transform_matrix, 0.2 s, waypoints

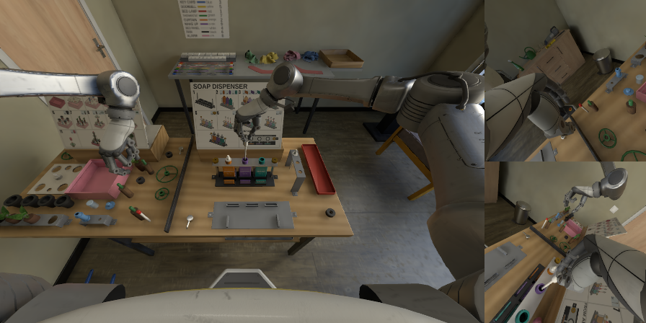R 599 -14 273, -1 6 -100, -11 99 6, 4, tips 17 38 134, 26 59 136, 6 58 135, -11 46 60. L 469 372 273, 0 -1 -100, 98 -21 0, 42, tips 14 -21 134, 25 -80 136, 7 -79 135, -11 -44 71. Base. Head 0 50. Camera 134 0 686, 64 0 -77, 0 -100 0
right matrix: -0.994 -0.111 -0.008 0.599 -0.112 0.992 0.058 -0.014 0.002 0.058 -0.998 0.273; gripper: 0.004; thumb: 0.017 0.038 0.134; index: 0.026 0.059 0.136; middle: 0.006 0.058 0.135; ring: -0.011 0.046 0.060
left matrix: 0.213 0.977 -0.002 0.469 0.977 -0.214 -0.008 0.372 -0.009 0.000 -1.000 0.273; gripper: 0.042; thumb: 0.014 -0.021 0.134; index: 0.025 -0.080 0.136; middle: 0.007 -0.079 0.135; ring: -0.011 -0.044 0.071
base: 0.000 0.000 0.000
head: 0.001 0.874

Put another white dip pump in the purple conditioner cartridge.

right matrix: -0.994 -0.111 -0.008 0.600 -0.112 0.992 0.056 -0.013 0.002 0.056 -0.998 0.244; gripper: 0.000; thumb: 0.015 0.048 0.131; index: 0.024 0.052 0.133; middle: 0.006 0.053 0.133; ring: -0.011 0.045 0.061
left matrix: 0.213 0.977 -0.002 0.469 0.977 -0.213 -0.008 0.372 -0.009 0.000 -1.000 0.273; thumb: 0.014 -0.022 0.134
head: 0.002 0.873
